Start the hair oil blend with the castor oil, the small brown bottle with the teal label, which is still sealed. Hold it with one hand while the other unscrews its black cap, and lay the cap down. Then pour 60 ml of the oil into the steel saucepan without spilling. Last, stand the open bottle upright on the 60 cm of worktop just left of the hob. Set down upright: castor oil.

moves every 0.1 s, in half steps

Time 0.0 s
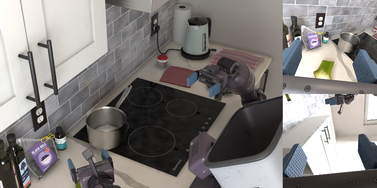C534 R554709578431507428572499430094e630772646 L459715488458506591591499542094e484764376

R500500500500500500460 L500500500500500500476
R497500508502502500460 L499502506502504500500
R493502519508504497460 L496506517506508499500
R485504536513506494465 L492510529510516499500
R479504549519510491500 L488514542514522500500
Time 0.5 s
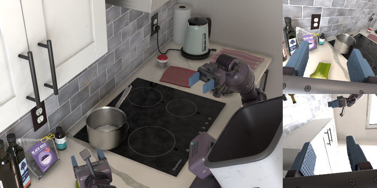C534 R552710583429513431570502428054e630771646 L458716492466502594594496535070e484764376

R474504562523514489500 L485520555518528499500
R472506571527516488500 L485526565522532497500
R475506564525512488500 L484526561520528497500
R480504547519510491500 L485522551514520498500
R486502532513508494500 L489518540508514499500e477486523
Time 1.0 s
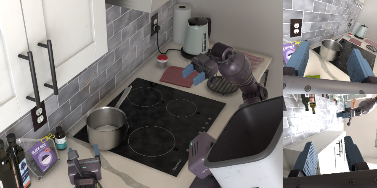C534 R546711597424532443562510422051e630765646 L454722506487488598599491512070e480759380

R488502528511506494500 L491516536508512499500e473498526
R488502530511506494500 L491516536508512499500e468512529
R486504532513506494500 L487520540506510499500
R485504536515508494500 L486526546504510499500
R483504541515508494500 L489526552504510499500
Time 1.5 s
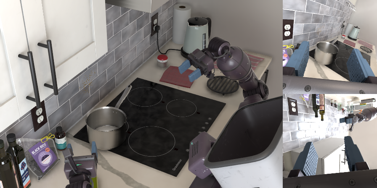C534 R543712605423542452559516421051e630760646 L451727516495483598599490503070e471762388

R482504541515510494500 L487528554504510499500
R479506549519510491500 L483534563502506498500
R476504558523512491500 L480544573
R476504558523512491500 L482542575496500499500
R479506549519512491500 L485540565494496497500
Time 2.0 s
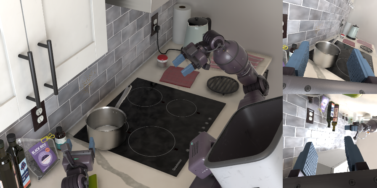C534 R537713619423555467553526419051e629754645 L447736533499483599599489499070e459766403

R482504541515510494500 L485532553494494497500
R485502538515508494500 L486530546494492499500
R485504536513508494500 L486530544492492499500e486440532
R485506534513506494500 L485530538490490499500
R486502530511506494500 L489530536490490497500
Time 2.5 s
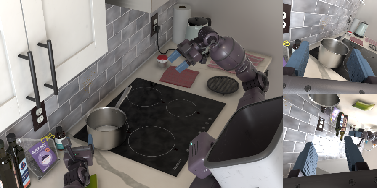C534 R533715628424562479549533419051e628749645 L443744544492489599599488507070e455751412

R488500528511506494500 L489524534492490499500
R488502528512508496500 L489526536492490499500e489468536
R482506541517510494500 L484536547488484498500e485464553
R474506558523512491500 L483546563479476497500e484444575
R470506571527514488500 L482552571475470497500
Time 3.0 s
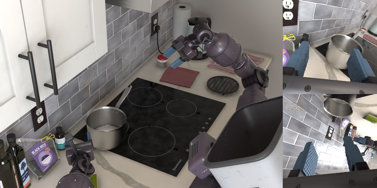C534 R528715639428569495545542421051e627743644 L440752556477501597597488523070e452740424

R466506573529516488500 L481550567475468497500
R466508571529516488500 L482550559475468497500
R465508569529514488500 L481546553475468497500
R472506562527514488500 L485544549475468497500
R477504552523512491500 L488538544475470497500
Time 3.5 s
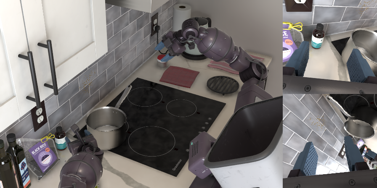C534 R521717656437574521541555427051e622732641 L435764570452521585586493550070e451726448

R481502539517510494500 L491534538478472499500
R484502531512506496500 L491528534482476499500
R491502519508504497500 L493524525486480498500
L495516519490486499500
L497510510494492499500
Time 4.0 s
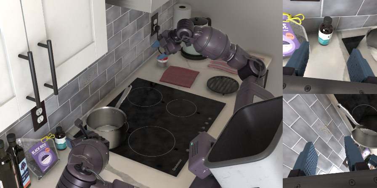C534 R518718661440574529540559430051e620728640 L433770577439532572576500565070e454720465

L499504504498496500500
hold
hold
hold
R500500500489514506500 L496512513502496502500
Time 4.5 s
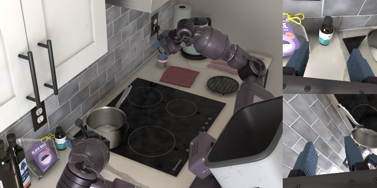C534 R518718661440574529539559429051e620728640 L433770578438532571575500566070e454720466

R500500500475532512500 L489528524505492503500
R498502502460550520500 L480550541509488507500
R498500500449562525500 L471558551512482512500e492558576
R500498500438574531500 L460564558514478516500e499570591
R502500500432584534500 L450558562515476518500
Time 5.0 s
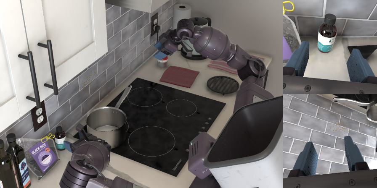C534 R518718661439574529486526404051e620728640 L426783589426519564565501576070e453731482

R502500500428588534500 L439546557512478514500
R500500498428588534500 L436530549509482509500
R498500500428588534500 L441516541505488505500
R500500500430586534500 L452508531503494504500
R500500500437576529500 L461504524502496502500
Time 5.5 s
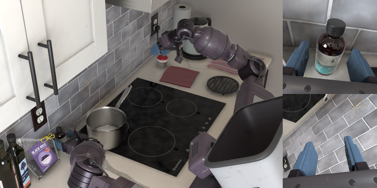C534 R518718661439574529426461445051e620728640 L412789600418511556556500583070e455745496

R500500500449562523500 L468504519
R500500500470538514500 L483504510500498500500
R500500500487516506500
hold
hold
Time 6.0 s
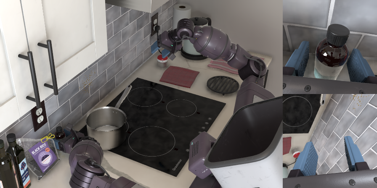C534 R518717661440574529420446472051e620727640 L409789602417510555555500584070e456748499

hold
L500504500500500500460
L500504500500500500460e503496504
L500504500500500500460
L500502500
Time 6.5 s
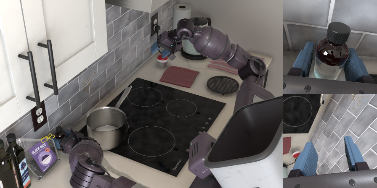C534 R518718661440574529420446472051e620727640 L409790602417510555555500583049e456747500

L500502498500500500460
R500500500498502502500 L500502498500500500490
R500500500491514505500 L500502500500500500490
R500500500479526511500 L500502500500500500490
R500500500464542517500
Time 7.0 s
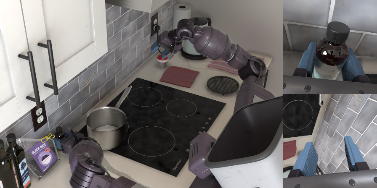C534 R518718661439574529421440487051e620727640 L409790601417510555555500583046e456747499

R500500500453556523500 L502500498
R500500500445568526500 L511488492
R498500500441572526500e496504503 L522474485
R500498500445568526500 L538456470500502500500
R502500500454558521500 L556450456500504500500
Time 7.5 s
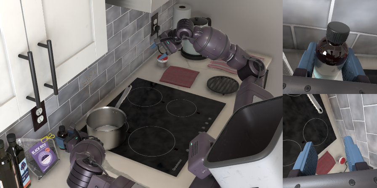C534 R518718662440574529448436557051e620728640 L414785597418511555556500583046e455743496

R501502492471536510500 L571454444500504500500e493442449
R496510484486516500500 L578460439500504500500e497444452
R493516479493506493500 L584470440
R492518473492504489500 L589478441
R491520465492504487500 L593484444500498500500
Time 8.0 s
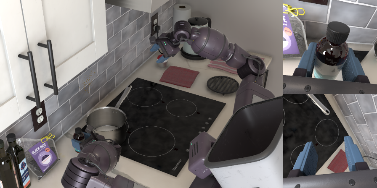C534 R517720657446579527456445571051e618725639 L435777582419511557558500582046e454731484

R490524459490506483500 L596482452e509472493
R490528455489506481500 L602484465e516472512
R489528453487508482500 L606482479500498502500
R489532451487508482500 L609486499
R487530451487508480500 L608486519500496500500
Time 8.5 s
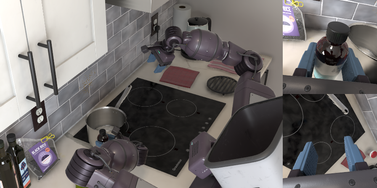C534 R514728645460589522453460578051e614718636 L461773577418510556556500583046e457725487

R487528451487506480500e470474486 L604486536
R489526451487506482500e468476486 L601484546e550492586
R487530451487508482500e470476486 L593488558
R489528451487508482500e468474484 L586488569500498502500
R489526449487508482500 L579490576
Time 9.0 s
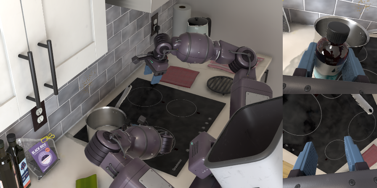C534 R511734632477596514453477585051e606712632 L485769591416510554554500584046e470724508

R489528449487508482500 L576492582
R487528453487508482500 L569492585500500500500
R490524455487506482500 L562492584
R490520459490506483500 L553492575500500500500
R491520463490506487500 L545494564
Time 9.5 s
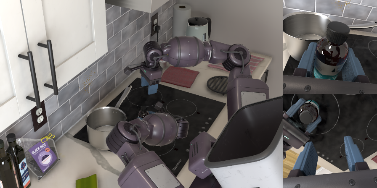C534 R508740621493600505456492589051e597706628 L501768611416511553553500585046e486728526

R492516469492504489500 L533496548
R495514477493504491500 L523496535e534502524
R495510480495502493500 L511496519
R498508484495502495500
L500500500
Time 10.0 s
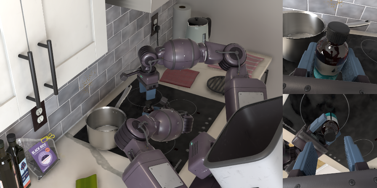C534 R507743616500600500458500591051e593704626 L505767617416511553554500584046e492730531

hold
hold
hold
hold
R502512502
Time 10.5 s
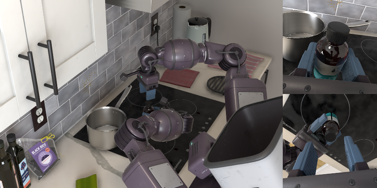C534 R507744616500600500458500591051e593704626 L505767617416511554554500584046e492730531

R506526503500502500500
R509538505
R509542505500502500500
R506540503
R504534501
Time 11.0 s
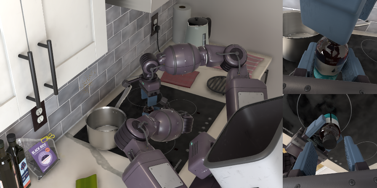C534 R509753617500600500459500591051e595707628 L505767617416511553554500584046e492730531

R500528500e499512510
R500522500
R500512500
R500504500
hold
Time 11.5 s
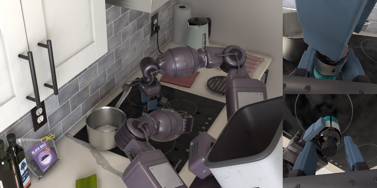C534 R509757617500600500459500591051e594709629 L505767617416510553554500584046e492730531

hold
R500500500500500500460
R500500500500500500460
R500500498500500500460
hold
hold
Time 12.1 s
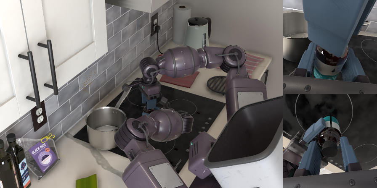C534 R509757617500600500459500591031e594709629 L505767617416510553554500584046e492730531

R500500500500500500462
hold
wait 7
R500500500500498500500
R500500500500490500500
R500500500500476500500 L500498500500502500500
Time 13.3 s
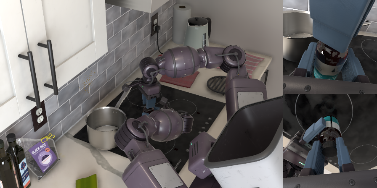C534 R509757617500600500456500590025e594709629 L505767617416511553553500585046e493730531

R502500500500454500500 L500498500500506500500
R502500500500436500500 L500498500500508500500
R502500500500420500500 L500500500500510500500
R500500500500406500500e499514510 L500500502500512500500
R500500500500394500500 L500500500500516500500
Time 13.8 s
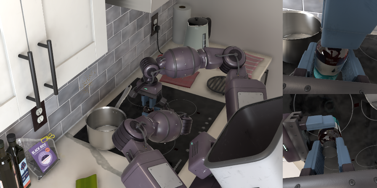C534 R509757617499600500411500545025e594711631 L505767617420511560560500580046e491729530

R500500500500386498500 L500500500502516500500
R500498500502384500500e495516511 L500498500502518500500
R502498500502382500500 L502498502500520500500
R502498502500382498500 L500500502500522500500
R500500500500382498500 L500500500500522500500
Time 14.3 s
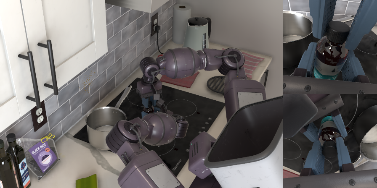C534 R509757617499600500415499448025e594714633 L505767618432511573573500568046e486727526

R500500500500382498500 L500500500500522500500
R502498502502382498500e497514508 L502500502500524500500
R502498502502382500500 L502498502500524500500
R500498500500382500500 L500500500500524500500
R500498500502382498500 L500500500500524500500
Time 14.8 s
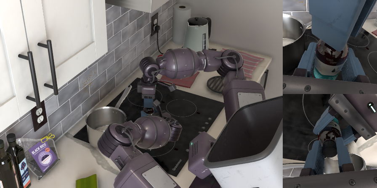C534 R508756616499600499500499400025e593717635 L506767618448511585586500552046e479727520

R502498500502382498500e493510505 L502500500500524500500
R502498502502382498500 L502500500500524500500
R500500502502382500500 L502500500500524500500
R500498502502382500500 L500500500500522500500
R500498500502382500500e497510505 L500500498500520500500e483498480
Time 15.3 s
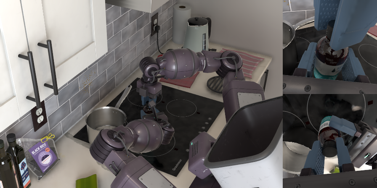C534 R509756616499600499586500448025e593719636 L506767618467510594594501534046e473727514

R500498502502382500500 L502500498500518498500
R500498502502382500500 L502500498500518498500
R500498502502382500500 L502498498500516498500
R500498502502382500500e497512506 L502498498500512500500
R503498504502382500500 L502500500502510500500
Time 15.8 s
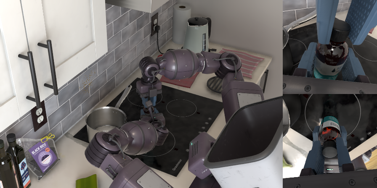C534 R509756616500600499588500547025e592721637 L506767618479511597598501521046e470727510

R501500504502384500500 L502500500502508498500
R500498502502382500500 L500500498502506498500
R500496500502384500500
R500498502500396500500 L502500498500502500500
R500498502500416500500e499508504
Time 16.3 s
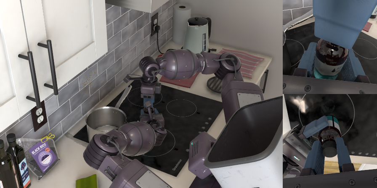C534 R509756616500600500513500599025e592722638 L507768618483511598599501517046e468728509

R500494502500450500500
R500492500
R500492500
hold
R500500500500500500500
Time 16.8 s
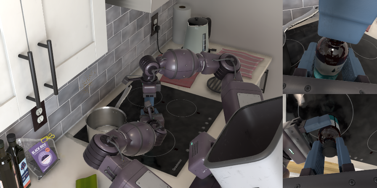C534 R509755617500600500498500600025e591723638 L507767618483511598599500517046e468728509

hold
hold
R503480504
R508466513500504500500
R525466537500516500500
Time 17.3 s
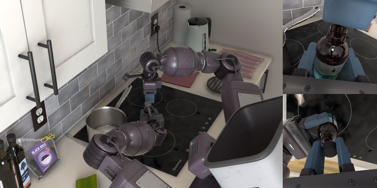C534 R510750618500600500500500600025e592722638 L507767618483511598599500517046e468728509

R543480563500526500500
R556500581500534500500
R559514589500538500500 L498496500
R561528588502538500500 L492482499500496500500
R561534588502536500500 L486466500500492500500
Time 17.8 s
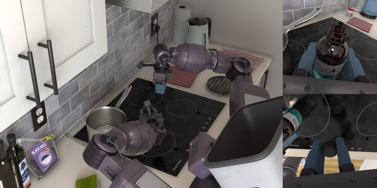C534 R524753639500600500530500596025e606728641 L505765618482510598598500518046e468727508

R561536586500536500500 L478446501500488500500
R561536586500538500500 L468432500500484498500
R559536587500538500500 L449426499501480496500
R561536586502536500500 L435432499501476492500e511452474
R559538589502536500500 L423458499500474486500
